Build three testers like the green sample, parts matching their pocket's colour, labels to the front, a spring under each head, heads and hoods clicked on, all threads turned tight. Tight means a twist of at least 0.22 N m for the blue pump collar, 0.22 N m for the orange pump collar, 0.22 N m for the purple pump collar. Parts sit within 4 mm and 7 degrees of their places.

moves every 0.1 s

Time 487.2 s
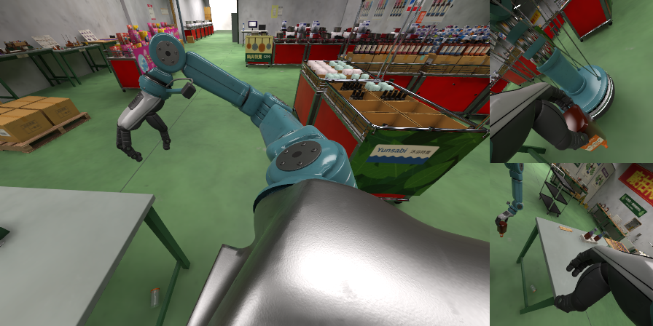C542 R443562334500600500419500442052t515513625i524580626m506580626e520551361 L445701161500600500424500435050t516488624i523423625m506423626e440586132 E430542

B501489506
B501488506
B501487506
B501487506
B501487507
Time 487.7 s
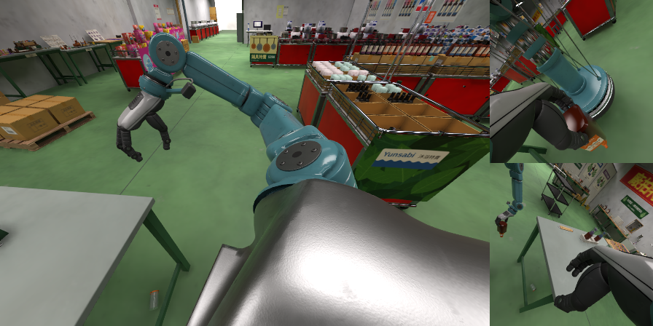C542 R443562334500600500419500442052t515513625i524580626m506580626e520551361 L444701160500600500424500435050t516488624i523423625m506423626e440586132 E430542

B501487507
B501487507
B501486507
B501486508
B502485508
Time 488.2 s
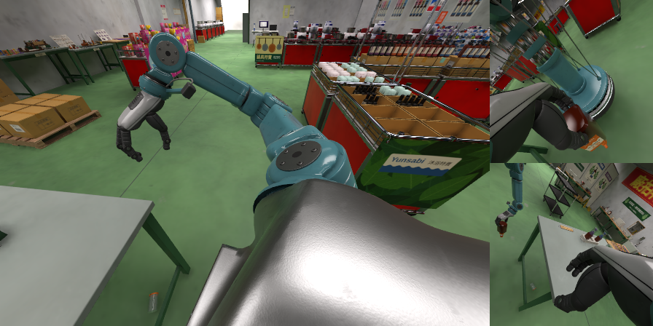C542 R443562334500600500419500442052t515513625i524580626m506580626e520551361 L445701160500600500424500435050t516488624i523423625m506423626e440586132 E430542

B502485508
B501485508
B501485508
B501484508
B501484508
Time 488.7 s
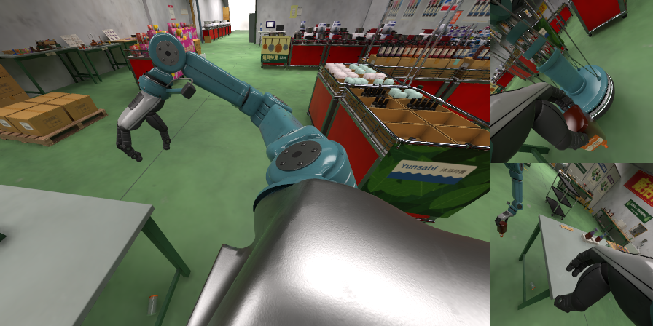C542 R443562334500600500419500442052t515513625i524580626m506580626e520551361 L445701161500600500424500435050t516488624i523423625m506423626e440586132 E430542

B501484508
B502484508
B502483509
B501483509
B501483509
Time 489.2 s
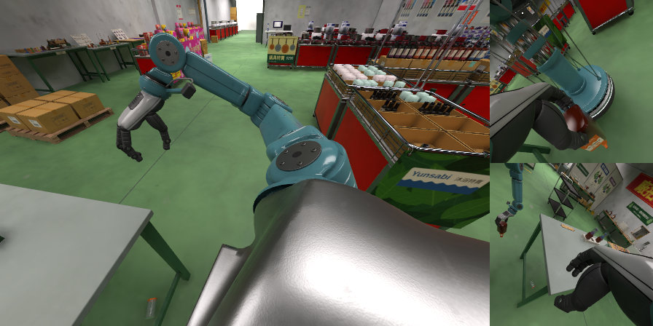C542 R443562334500600500419500442052t515513625i524580626m506580626e520551361 L445701160500600500424500435050t516488624i523423625m506423626e440586132 E430542

B501483508
B501483508
B502483509
Lt501466492 B502483509
B501483509
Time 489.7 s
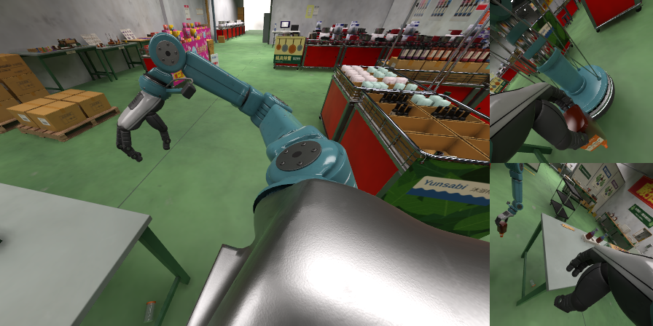C542 R443562334500600500419500442052t515513625i524580626m506580626e520551361 L445701161500600500424500435050t515488624i523423625m506423626e440586132 E430542

B501483509
B502483509
B502483509
B501482509
B501482509
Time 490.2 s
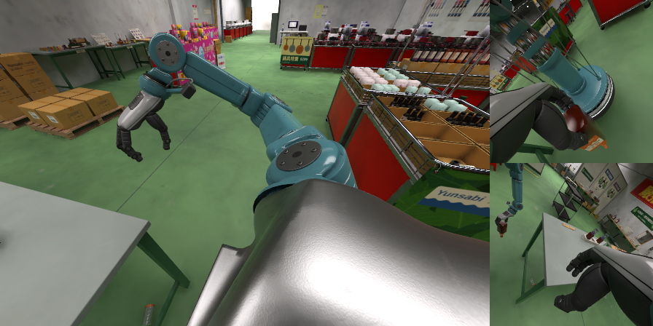C542 R443562334500600500419500442052t515513625i524580626m506580626e520551362 L445701161500600500424500435050t514488624i523423625m506423626e441586133 E430542

B501483509
B502483509
B502483509
B501483509
B501483509
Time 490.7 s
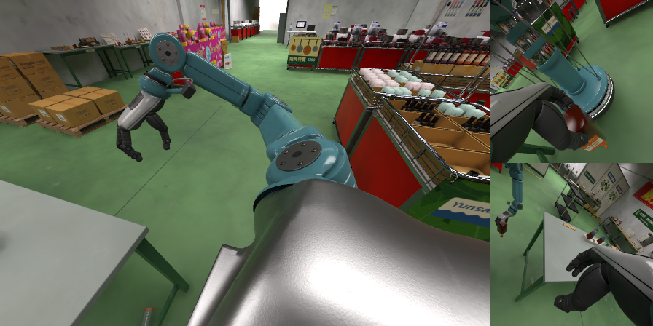C542 R443562334500600500419500442052t515513625i524580626m506580626e520551361 L445701160500600500424500435050t514488624i523423625m506423626e440586132 E430542

B501483509
B502483509
B502483509
B501484508
B501484508
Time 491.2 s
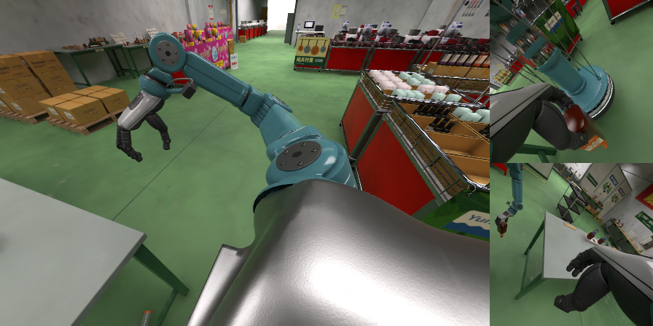C542 R443562334500600500419500442052t515513625i524580626m506580626e520551361 L445701160500600500424500435050t514488624i523423625m506423626e440586132 E430542

B501484509
B501484509
B501484508
B502484508
Lt503466492 B502485508
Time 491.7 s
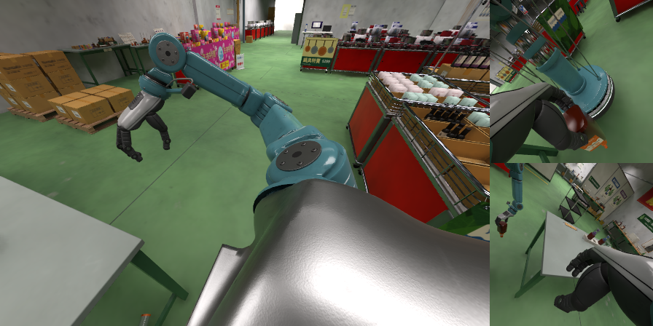C542 R443562334500600500419500442052t515513625i524580626m506580626e520551362 L444701161500600500424500435050t514488624i523423625m506423626e440586133 E430542

B501485508
B501485507
B501486507
B501486507
B501486507
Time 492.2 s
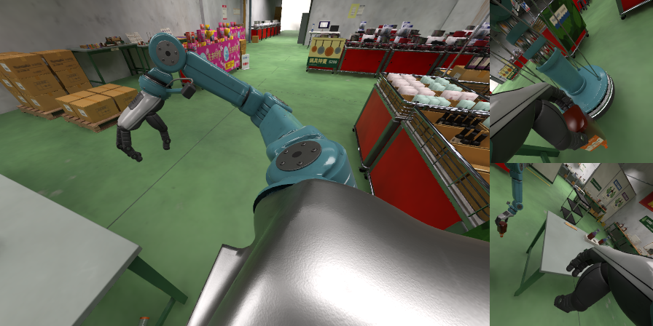C542 R443562334500600500419500442052t515513625i524580626m506580626e520551361 L445701161500600500424500435050t515488624i523423625m506423626e440586132 E430542

B501487507
B501487507
B501487507
B501488507
B501488506
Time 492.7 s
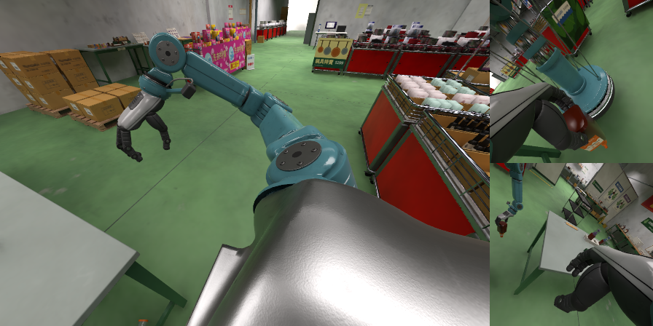C542 R443562334500600500419500442052t515513625i524580626m506580626e520551361 L444701160500600500424500435050t515488624i523423625m506423626e440586132 E430542

B501488506
B501489506
B501490505
B501490505
B501490505
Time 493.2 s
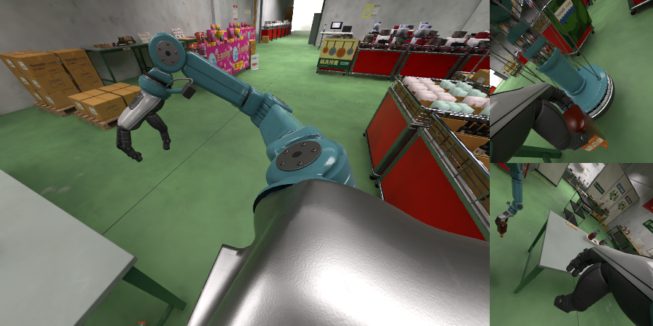C542 R443562334500600500419500442052t515513625i524580626m506580626e520551361 L445701161500600500424500435050t515488624i523423625m506423626e440586132 E430542

B500490505
Lt504466492 B500491505
B501492505
B501492504
B501492504
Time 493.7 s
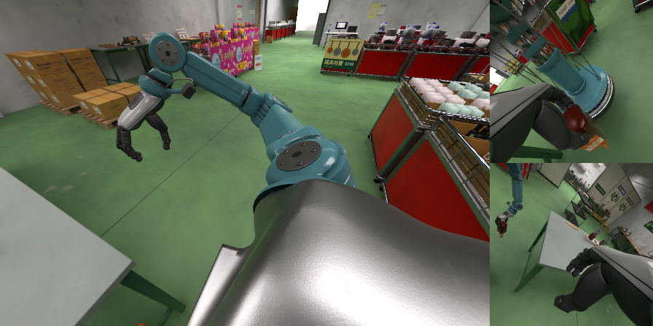C542 R443562334500600500419500442052t515513625i524580626m506580626e520551361 L445701161500600500424500435050t516488624i523423625m506423626e440586132 E430542

B500493504
B500493503
B501494503
B501495503
B500495503
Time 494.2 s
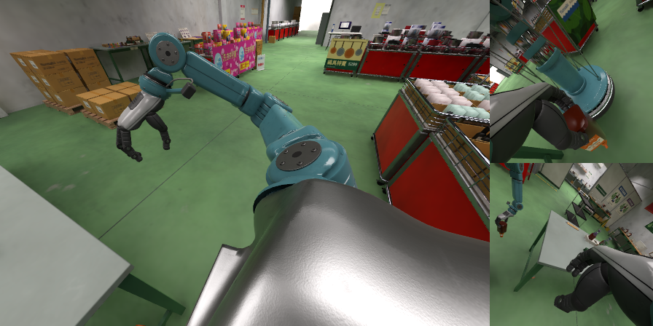C542 R443562334500600500419500442052t515513625i524580626m506580626e520551361 L445701160500600500424500435050t516488624i523423625m506423626e440586132 E430542

B500495502
B500496502
B500496502
hold
B501498501
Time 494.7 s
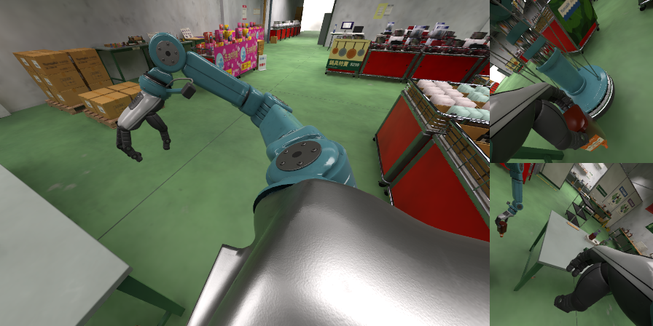C542 R443562334500600500419500442052t515513625i524580626m506580626e520551361 L445701160500600500424500435050t516488624i523423625m506423626e440586132 E430542

B501498501
hold
B500499501
hold
hold
